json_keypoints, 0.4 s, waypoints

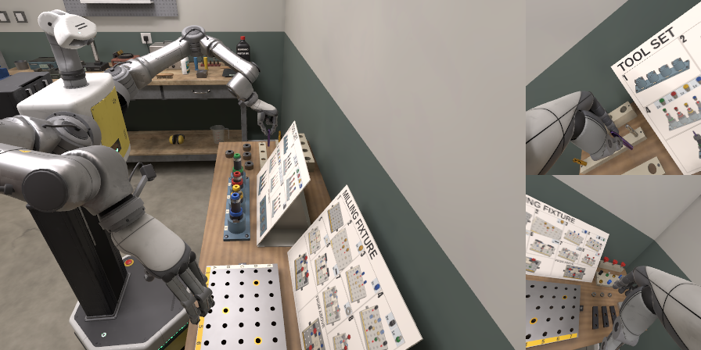R 413 -618 294, 0 0 -100, 81 -59 0, 104, tips 9 -10 133, 25 112 135, 7 113 135, -11 113 131. L 665 214 186, 7 0 -100, -100 -2 -7, 0, tips 17 -39 134, 17 -60 135, 7 -49 68, -11 -46 60. Base. Camera 524 -953 735, 8 83 -55, 100 -10 0
{"right": {"points": [412.7, -618.0, 414.0, 362.6, -581.4, 294.1, 462.4, -654.4, 293.9], "thumb": [8.8, -10.0, 133.1], "index": [24.9, 112.3, 134.9], "middle": [6.5, 112.7, 135.3], "ring": [-11.4, 113.1, 131.3]}, "left": {"points": [657.0, 213.5, 305.5, 655.3, 213.6, 185.1, 675.3, 214.1, 186.5], "thumb": [16.7, -39.0, 133.7], "index": [17.5, -59.8, 135.0], "middle": [7.1, -48.6, 68.0], "ring": [-10.8, -46.3, 60.1]}, "base": [0.0, 0.0, 0.000]}

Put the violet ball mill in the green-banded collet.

{"right": {"points": [412.8, -618.1, 413.9, 362.7, -581.5, 294.0, 462.6, -654.5, 293.8]}, "left": {"points": [544.7, 107.9, 358.0, 542.0, 108.1, 237.7, 561.9, 108.5, 238.9], "thumb": [17.7, -52.8, 129.7], "index": [19.7, -46.7, 130.0], "middle": [7.1, -48.5, 67.8], "ring": [-10.8, -46.1, 59.9]}, "base": [0.1, 0.1, 0.000]}
